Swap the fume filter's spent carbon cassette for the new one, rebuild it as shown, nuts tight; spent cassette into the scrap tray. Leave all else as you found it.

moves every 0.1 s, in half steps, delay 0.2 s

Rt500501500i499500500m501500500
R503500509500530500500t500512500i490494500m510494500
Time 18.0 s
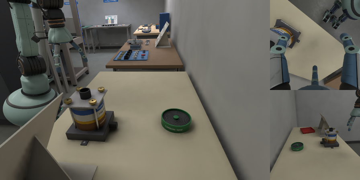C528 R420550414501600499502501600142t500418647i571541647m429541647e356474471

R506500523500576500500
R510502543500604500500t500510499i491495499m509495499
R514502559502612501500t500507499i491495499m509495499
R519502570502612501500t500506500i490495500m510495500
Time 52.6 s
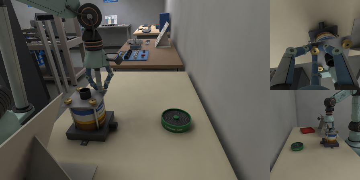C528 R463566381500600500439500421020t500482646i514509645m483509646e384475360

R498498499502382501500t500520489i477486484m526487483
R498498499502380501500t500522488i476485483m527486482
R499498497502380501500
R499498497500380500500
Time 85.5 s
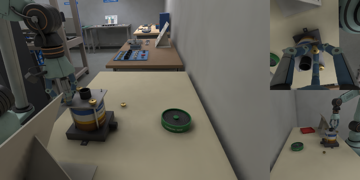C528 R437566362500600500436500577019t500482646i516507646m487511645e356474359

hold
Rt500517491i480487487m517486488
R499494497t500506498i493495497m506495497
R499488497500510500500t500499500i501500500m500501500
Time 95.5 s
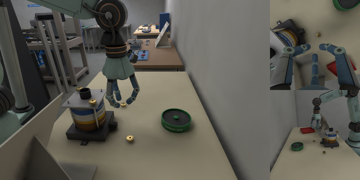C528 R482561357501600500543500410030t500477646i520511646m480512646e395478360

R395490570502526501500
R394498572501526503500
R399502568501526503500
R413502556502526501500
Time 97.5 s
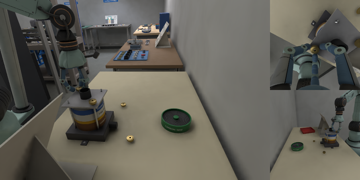C528 R440567384500600500496500400026t500479647i519511647m482510647e366474352

Rt500507497i492495496m509495495
Rt500512494i486492492m515491491
R500500500500498500500t500515493i484491491m517490490
R500500500500482500500t500517492i482490489m519488488
R500498500500466500500t500519490i479489486m522486485
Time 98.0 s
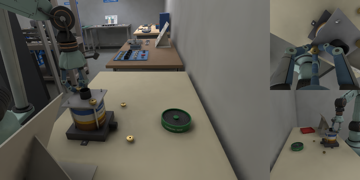C528 R440567384500600500497500400020t500481646i516509646m485509646e366474352

R500498500500452500500t500517491i481489488m521487487
R500498500500448500500
R500498500500466500500i484486489m523490487
R501498498500486500500t500519490i482483486m526491484
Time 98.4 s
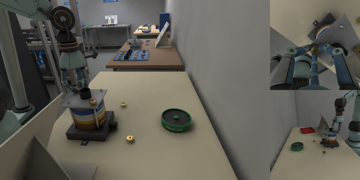C528 R440567384500600500524500403019t500482646i513511645m483506646e366474352

Rt500521488i480480484m530490481
Rt500523486i478479481m533489478
R498498499500498500500
R498498499500484500500i479478482m533490478
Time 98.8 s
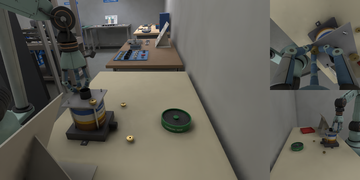C528 R441567384500600500534500406019t500482646i512512645m483505646e366474352

R501498498500472500500t500523487i479477482
R501498498500478500500
R501498498i480475482m533492479
Ri480474481m532494480
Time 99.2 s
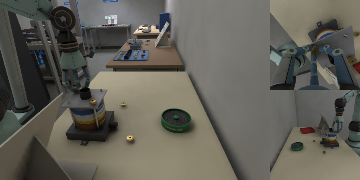C528 R440567384500600500546500411018t500483645i512513645m484504645e366474352

hold
R503498499501496498500t499523487i480473480m532495480
R503498499501484498500
R503498499500474500500t499523487i481472480m533496480
R504498501500480500500
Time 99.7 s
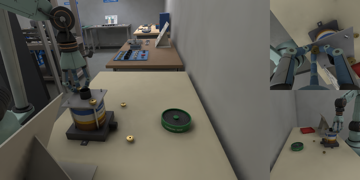C528 R440567384500600501549500413018t500483645i513513645m484504645e366474352

R503498502500490500500i481470479m533498480
hold
Rt499523487i482468479m533500481
R503498502500496500500
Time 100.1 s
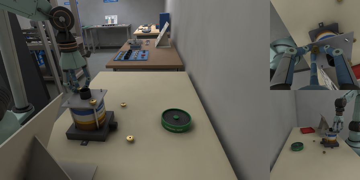C528 R440567384500600500558500419018t500483645i512513645m485503645e366474352

R504498501500484500500t499523487i483467479m533501481
R504498501500472500500t499523486i483466478m533502481
R503498502500478500500t499523486m533503481
R503498502500490500500t499524486i483466478
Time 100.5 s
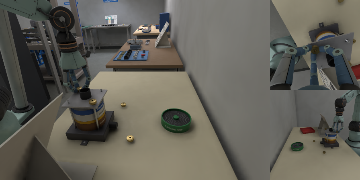C528 R440567384500600500564500423018t500482646i513513645m485503645e366474352

Rt499524486
Rt499523487m528496483
R507498504501490498500t499522488i472489483m516485488
R514496504501450498500t500518490i480511495m511474486
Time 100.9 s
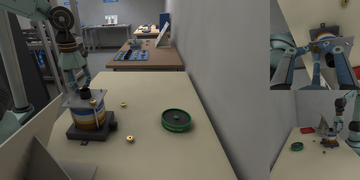C528 R439567384499600500569501428020t500486644i515486637m499519641e366474352

R514496504501408498500t500517490i481512495m510474487
R513498506501388498500t500516491i482512497m510476488
R510498507501384498500t500514492i485513498m511480489
R509498508503384499500t500513493i487513499m511482490
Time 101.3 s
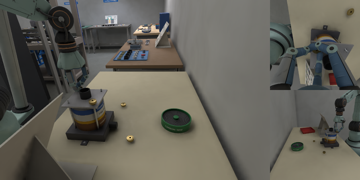C528 R439567383499600500594501466017t500486645i511485636m497517643e366474352

R506500509502384501500t500512494i488513500m512484490
R505500508502382501500t500511494i489514500m512485490
R503500509500382500500t500510495i490514501m513486491
R502500508500384500500i491514501m513487491
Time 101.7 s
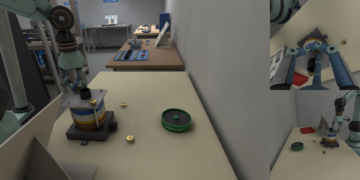C528 R440567383500600500587500550017t500485645i511486637m493517644e366474352

R499502509502382501500m514487490
R497502508502382501500i491513501m514488490
R496500507502384501500t499509495m515489490
R494500506502384501500m516488489
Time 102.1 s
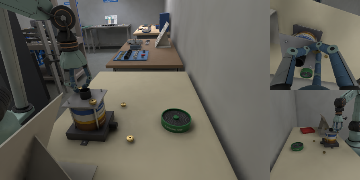C528 R441567383500600500518500598017t500485645i511487637m493517644e366474352

R492502505502384501500t499509495m516488489
R492502502500382500500t499509495
R490502501500382500500
R491502499500382500500t499509495i491511501m516487488
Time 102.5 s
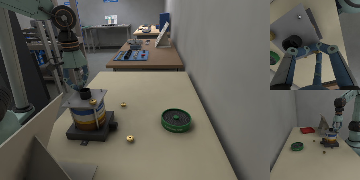C528 R442567384500600500437500578017t500486645i511488637m494519644e367474352

R492502497501392503500
R493502496501430503500t499512494i489509500m518486487
Rt499513494
R494502494500496500500t499514493i488508499
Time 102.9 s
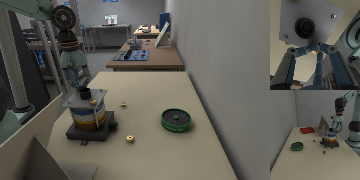C528 R441567385500600500400500508018t500486645i510488637m497520642e367474352

Rt499513493i490509499m510486493
Rt499509496i495503500m507491496
R494500494t500503499i498502500m502496499
R494496494500508500500t500499500i501501500m499501500
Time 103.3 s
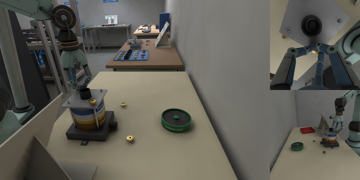C528 R441566385500600500400500503018t500486645i510488638m501520640e367474352

R494496494500550500500t500497499i502502500m497502500
R495500497499596502500t500496499i504502500m495503500
R497502501499616502500t500495499i507512505m488497503
R499500502498620499500t500495501i508514507m488497505
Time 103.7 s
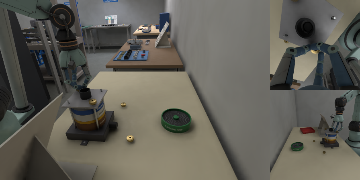C528 R440566384500600500408500538023t500481646i513489638m499522640e366474352

R500500500498618499500i508514507m487494505
R500500500500620500500t500499501i505517506m491495503
R500500500500622500500i503514504m493494501
R500498500500620500500i500507502m496496501
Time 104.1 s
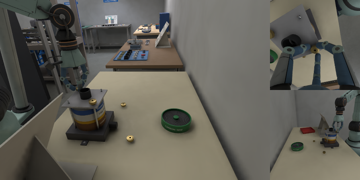C528 R440566384500600500472500596029t500476647i521505645m484516646e366474352

R500492500500620500500i499501500
R500486500500620500500
R500490500500620500500m499500500
R500498500500618500500
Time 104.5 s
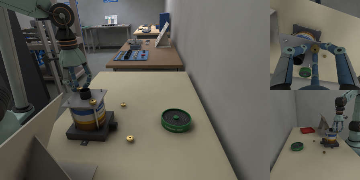C528 R440564384500600500558500581031t500476647i521512647m480512647e365474352

R500500500499618502500
R500500500499618502500
R500500500498620499500
R500502500498618499500
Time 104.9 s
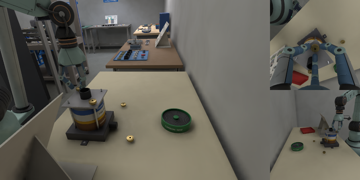C528 R440564384499600500600501506032t500476647i521512647m480512647e365474352

R500508500500618500500
R500514500500618500500
R500510500498620499500
R500504500498612499500t500505500i495497500m504497500
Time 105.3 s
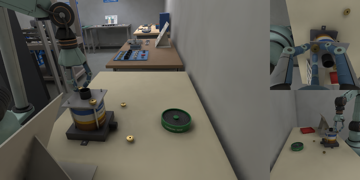C528 R440565384500600500568501426032t500476647i521512647m480512647e366474352

R501502498500570500500
R501504498500522500500t500505500i495497500m504498500
R500504500500492500500t500502499i497499499m503499499
R500502500500472500500t500511495i487493493m513493493
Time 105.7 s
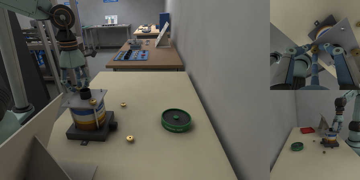C528 R440566384500600500521500402023t500480647i517509647m483510647e366474352

R500500500500436500500t500519490i477487485m523487486
R500500500500402500500t500523487i473484480m527485481
R501500498501386498500
R501500498502384501500i475484482
